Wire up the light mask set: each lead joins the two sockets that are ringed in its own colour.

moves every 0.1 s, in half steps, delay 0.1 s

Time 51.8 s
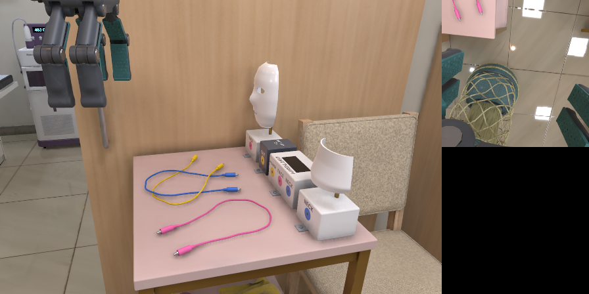C524 R466527343500600501505501400112e393423260

hold
R500500500 B503500506
B509500520
R503502503 B517501537
B523501552
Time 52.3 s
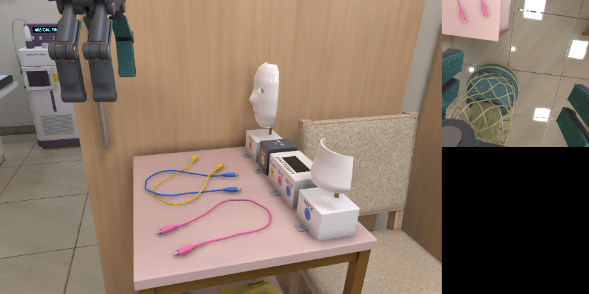C524 R468527349501600501509501400112e397423262

R503502508 B527501559
R498498504 B528502561
B526501556
B520501544
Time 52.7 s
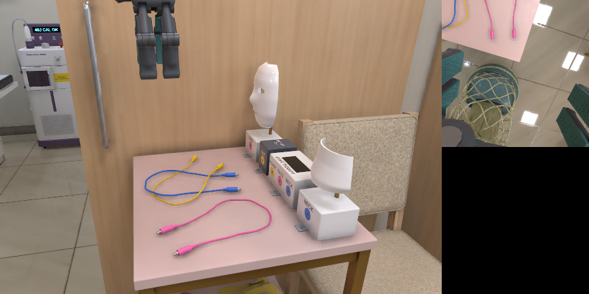C524 R478527380500600501526501404112e422423280

B512500527
R494496494
R496496492
hold
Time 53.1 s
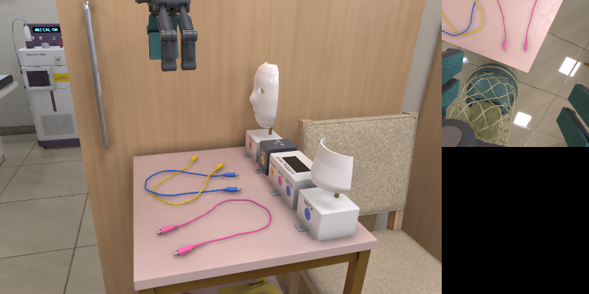C524 R480527391500600500533500405112e434423291

hold
hold
hold
hold
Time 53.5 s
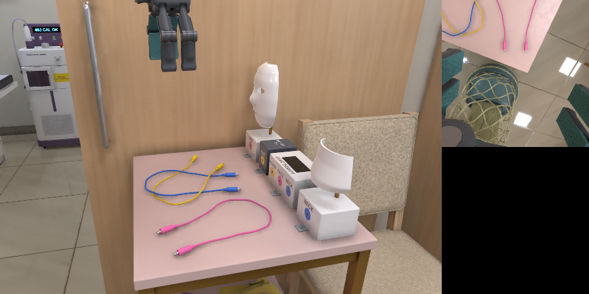C524 R480527391500600501533501405112e434423291

hold
hold
R503512509500502500460
R509530523500504500460
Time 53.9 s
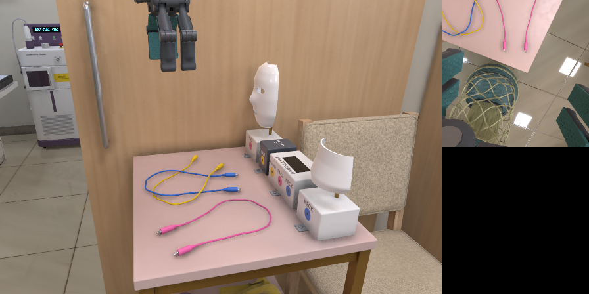C524 R481528391500600501532501405112e433423291

R520556542500506500460
R527578557500508500460e541524575
R531588566500510500471e549532585
R531594569500512500500e549538593
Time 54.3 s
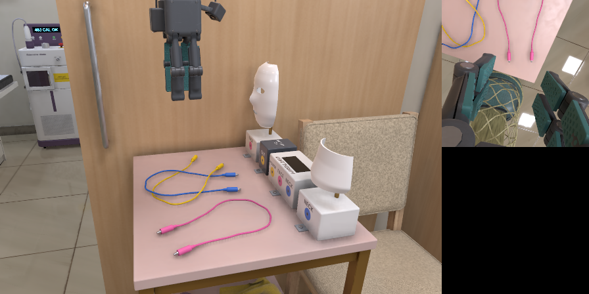C524 R485541400500600500527500404046e439426302

R531594569501512498500e545542592
R531594569501510498500e543548591
R531592569501510498500e541554590
R531594569501512498500e537558589
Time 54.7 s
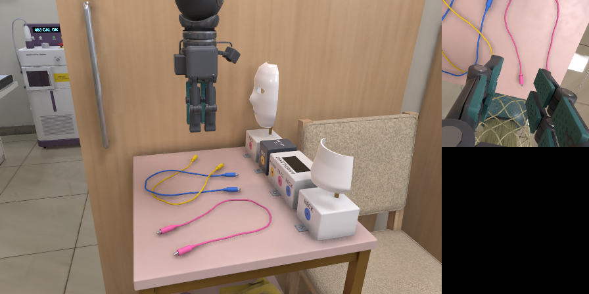C524 R492561415499600500519500402040e450436322

R531594569501512498500e535564588
R530592570501510498500e533568584
R530592568501510498500
R528586562501510498500
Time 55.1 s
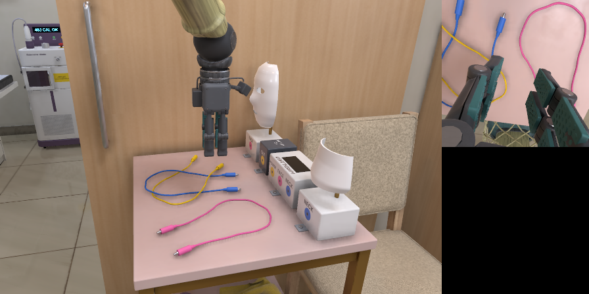C524 R499581429500600499511499401040e458450341

R520562547501508498500
R512538529501504498500
R506516513
R502504504
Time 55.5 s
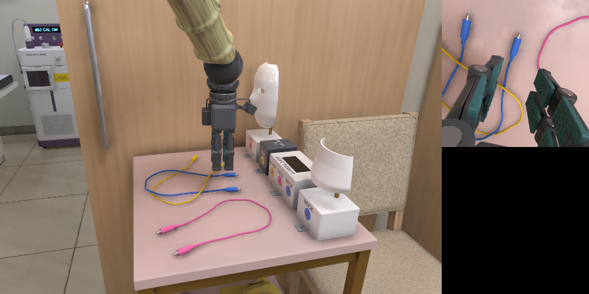C524 R503594438500600499506499400040e461461354

hold
hold
R503534502500502500484e513524506
R506566506500504500500
R506566506
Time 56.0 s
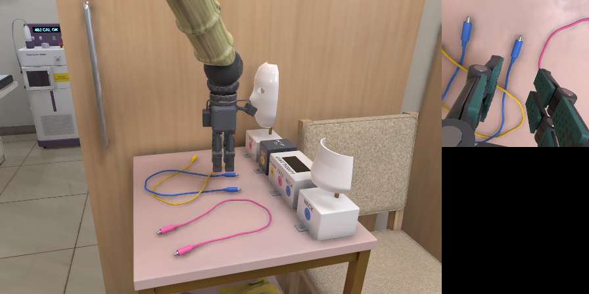C524 R504596438500600500506500400037e462464355

R506542506500502500500
R502530504
R501534503501502498500
R502532504
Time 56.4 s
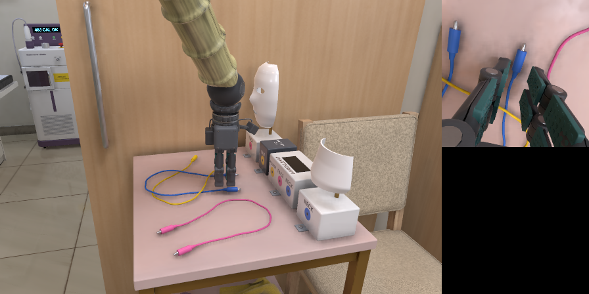C524 R505607439500600499504499400024e465471359

R502522501
R498512499
R498506499
R500504500
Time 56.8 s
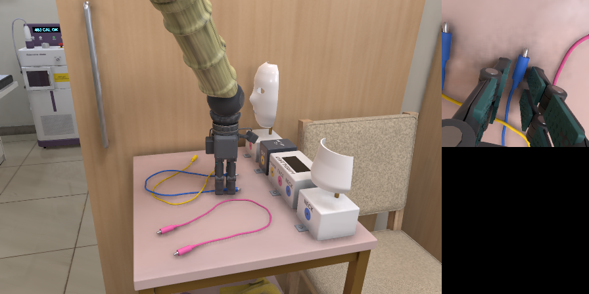C524 R505613440500600500503500400024e465474361

hold
R500500500500500500476
hold
hold
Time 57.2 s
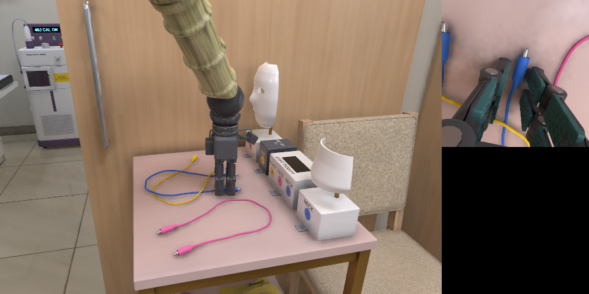C524 R505613440500600500503500400021e465474361

hold
hold
hold
R501478498
R503458492497498501500e498480482
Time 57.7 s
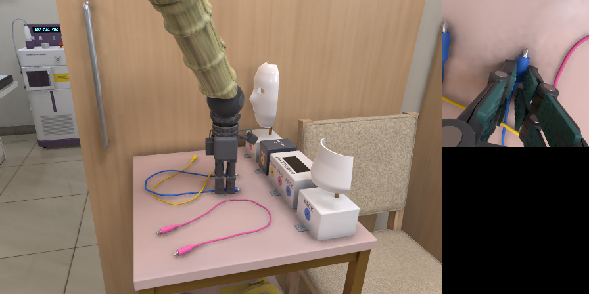C524 R505613440500600500503500400011e465474361

R514450471488496499500
R530456448478492500500
R545466424468490498500
R554480408462488496500e493496514
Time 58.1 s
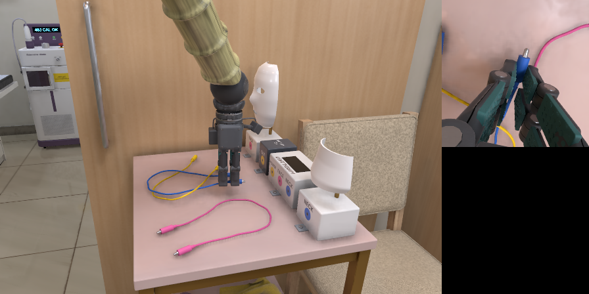C524 R508604434501600492507492401011e464469358

R558490402457486496500e494504520
R559498400457484493500e494512527
R557508403458486491500e493518532
R552512410461486491500e494520534
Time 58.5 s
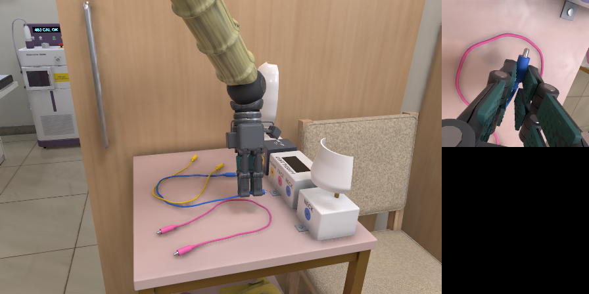C524 R520601413506593464516464408011e463469361

R541510431469490492500e496518528
R526508457482494495500e497514519
R512504479489496498500e497508512
hold
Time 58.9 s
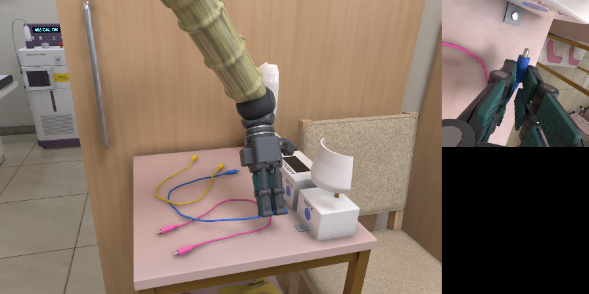C524 R529604398513583446519444419011e462473366

hold
hold
R513510506
R527518513500502500500
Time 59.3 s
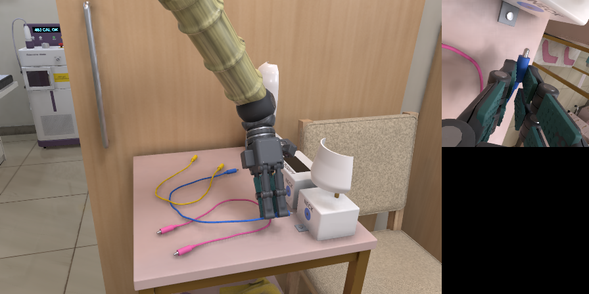C524 R530604397514582444520442421011e462473367

R533518515
R533510512
R526502508501500498500
R521498504
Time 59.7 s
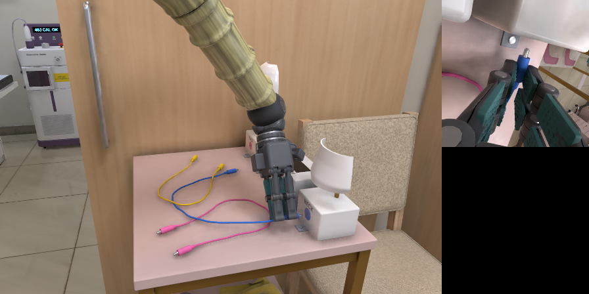C524 R536607400513582444519442421011e465480369

R519498503
R520500506
R522502507
R520502506
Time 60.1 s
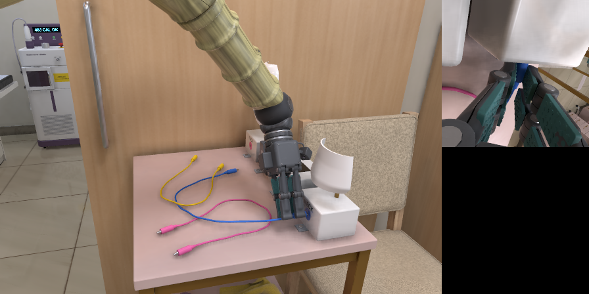C524 R540606400513582444518442420011e466483369

R517502504
hold
R517502504
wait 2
R511502502
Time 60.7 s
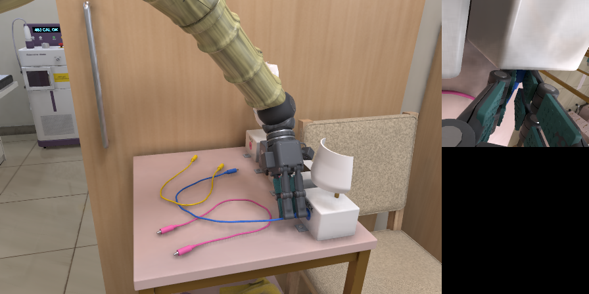C524 R541606401512582443518442421011e466485369

R503502499e503494492
R500502500
R497500501
hold
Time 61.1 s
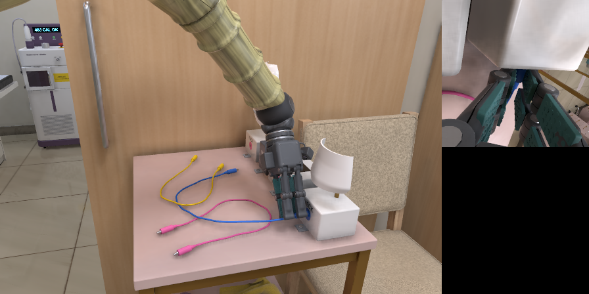C524 R541607401513582444518442420011e466483368

hold
R499500502500500500523
R501500503
R502500501
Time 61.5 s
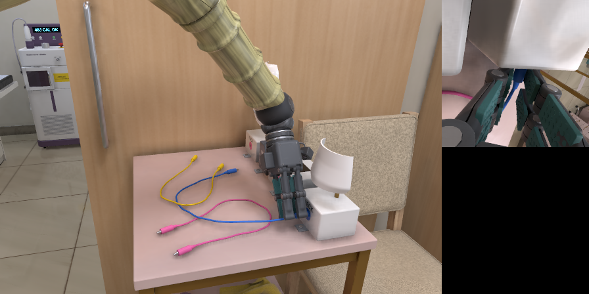C524 R541607401513582444518442420025e466483368

R497498501500500500506
R481488499
R462476503502498501500
R448470516503492502500
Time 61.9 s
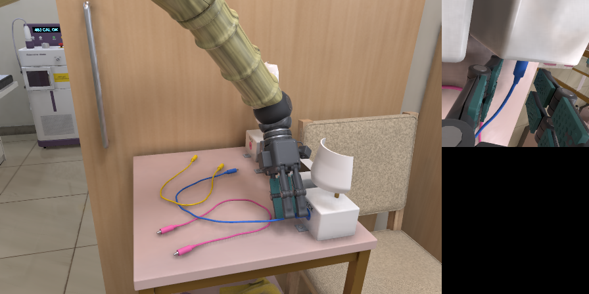C524 R538605401513582444518442420040e465482369

R443470535508486503500
R445482564516474506500e480456494
R448492590522462510500e489470488
R452498605524454514500e497484486
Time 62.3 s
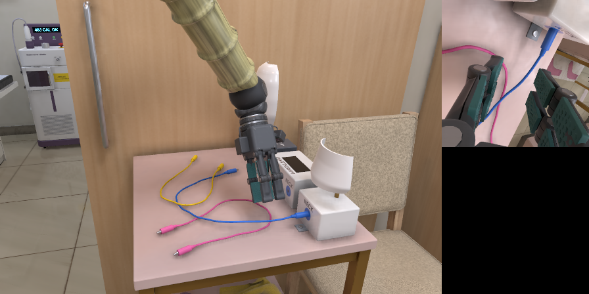C524 R526600411519587454533450420040e460471368

R455502612525452517500e507498486
R456502613526452519500e515510484
R456504610524452521500e523522484
R456504610522452522500e529538486
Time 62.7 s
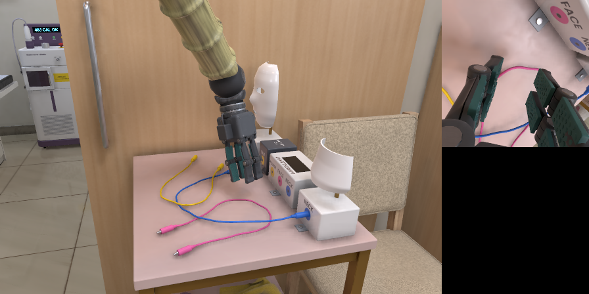C524 R517600435520595477565470430040e461470366

R456502613521452523500e533552490
R457504608517452525500e532564499
R460502600515456524500
R470504574511468519500
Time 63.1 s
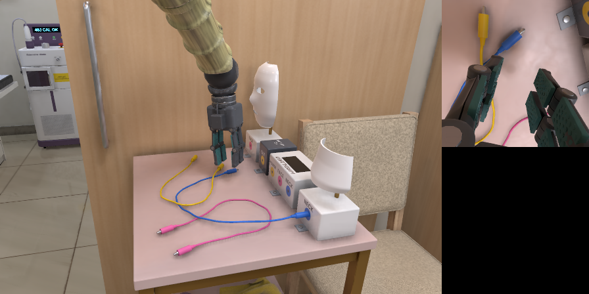C524 R507601459508600495589491455040e466480365

R481502547508478513500
R490500522
hold
hold
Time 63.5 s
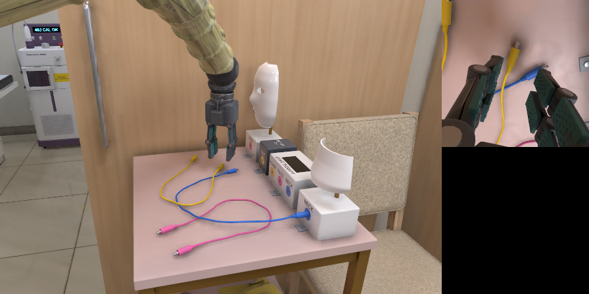C524 R503601468500600500594500467040e468488368

hold
R502520518496502502482
R500538536492506504500
R499550538491506503500
R500546526494504501500e494552534
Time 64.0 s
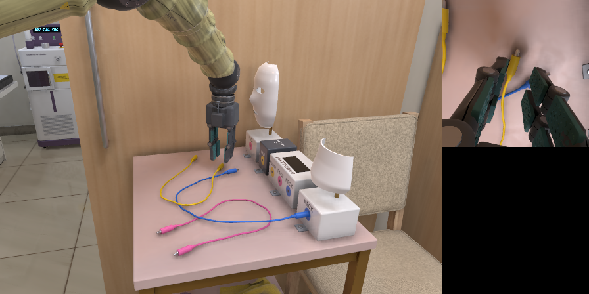C524 R504605471499600497594501465022e467494373

R499532512
R502520501
R497508493
R493502486
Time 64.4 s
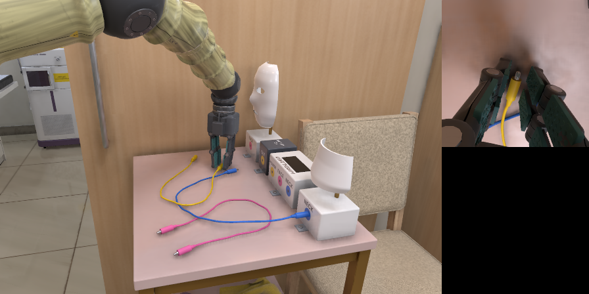C524 R504612475498600495593500464022e467502378

R491498477
R491500475
R491502477
R494502484
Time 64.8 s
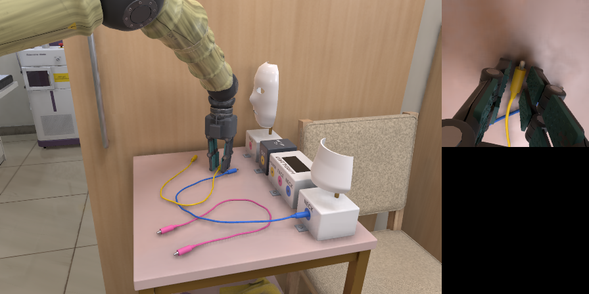C524 R502613471498600495593500464022e468498375

R497500491
R498502496
hold
R500502500498500499478
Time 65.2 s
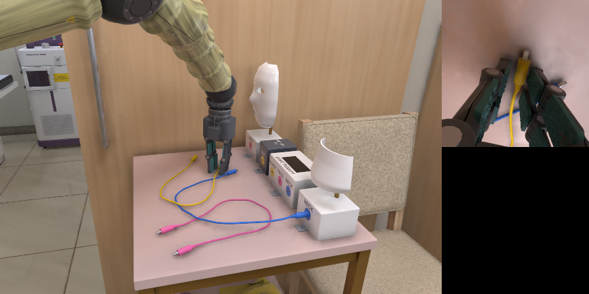C524 R501613468498600495593500464022e468496373

hold
R500502500499500502500
hold
hold
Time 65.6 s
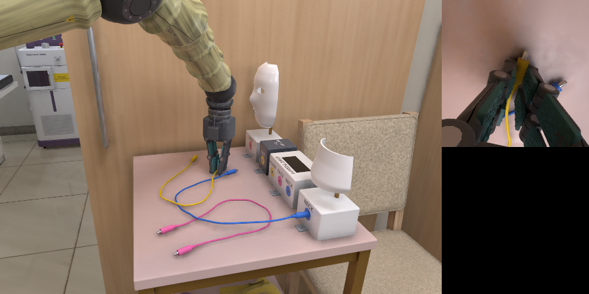C524 R501613468498600495593500464011e468496373

hold
R506472513
R511444527
R510424535e487484513
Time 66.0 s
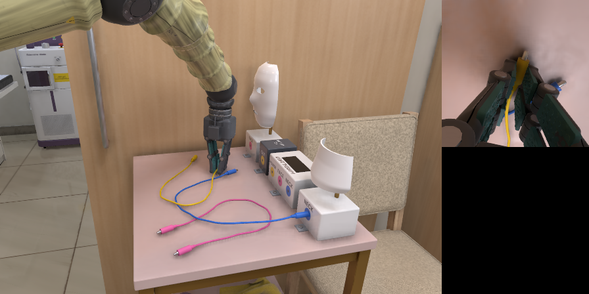C524 R502611469498600495593500464011e468496373

R511426534500502500500
R518430519501510498500
R523442498501522498500
R526466464503542499500
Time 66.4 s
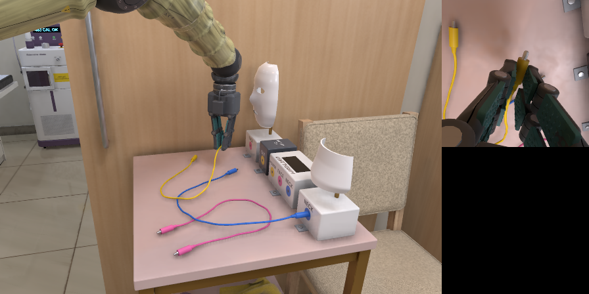C524 R505595476498600495592500461011e465492376

R531494434504560498500e518464447
R536522416504568498500
R537542412502572497500
R535550415501570498500
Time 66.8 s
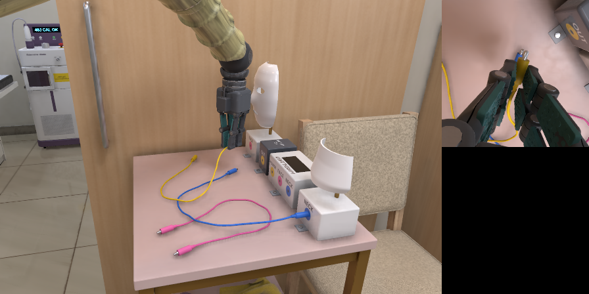C524 R512593463498600498569500428011e467484366

R530548422499564497500e512486464
R524536439499550497500
R514526461499532497500
R507512483499516497500
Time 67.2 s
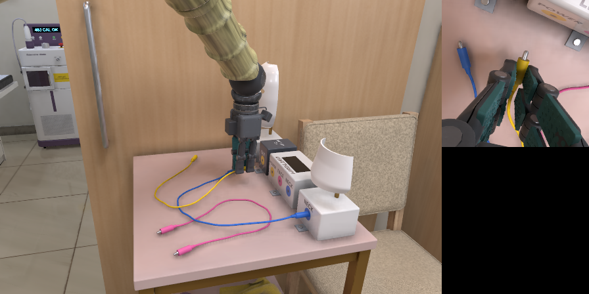C524 R518603447499600500529500404011e470481359

hold
R500500500500500500500
hold
R502500501
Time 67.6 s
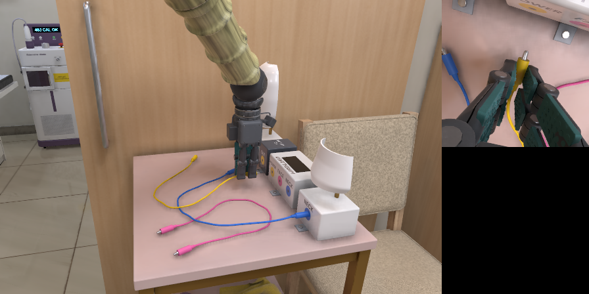C524 R519605445500600500522500402011e470480359

R513502509
R525506517
R534508518
R534504513
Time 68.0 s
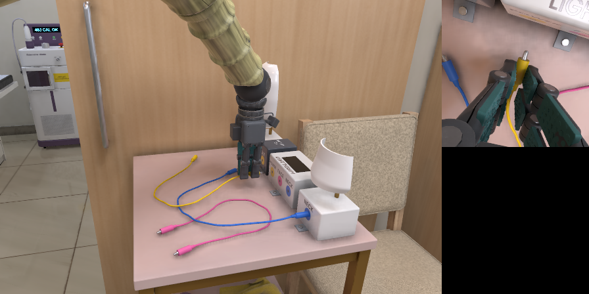C524 R522606446500600500522500402011e470483360

R528500509
R522498507
R518500505
R518500505
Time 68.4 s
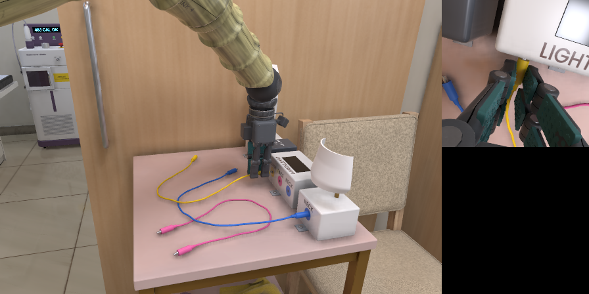C524 R528606448500600500522500402011e471488362

R523500505
R524500507
R520502506
hold
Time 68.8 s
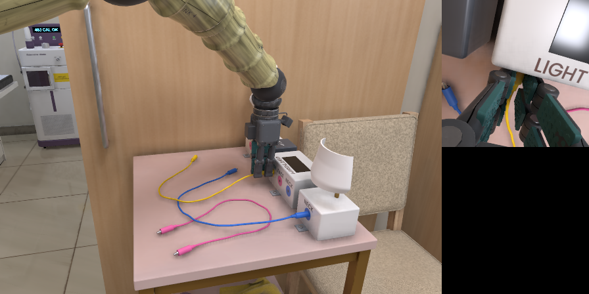C524 R530606449499600499522499402011e472491363

hold
R511502502e505502489
R502502501e504496491
R500502500
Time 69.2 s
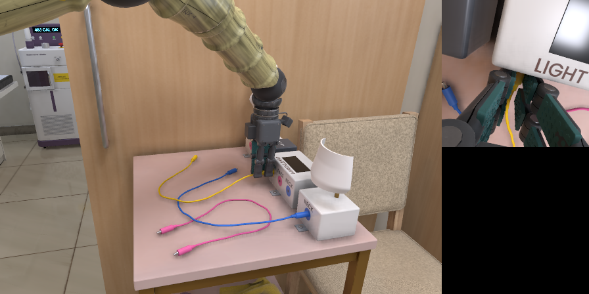C524 R530606449499600499522499402011e472491363

R497500501
R497500501
hold
hold
